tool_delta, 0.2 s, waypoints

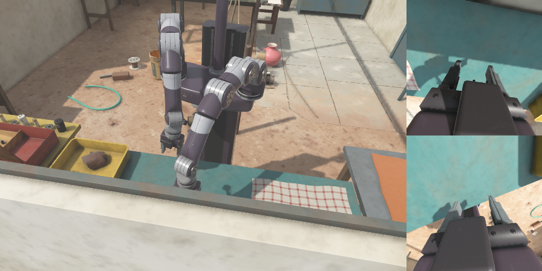R -125 902 854, -11 99 6, -93 -13 34, 66. L -35 920 599, 3 100 0, -98 3 20, 60. Base. Camera 1032, 2 68 73, 100 -3 0

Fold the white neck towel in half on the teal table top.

R476436502508501492500 L500501499499500500502 B500500500
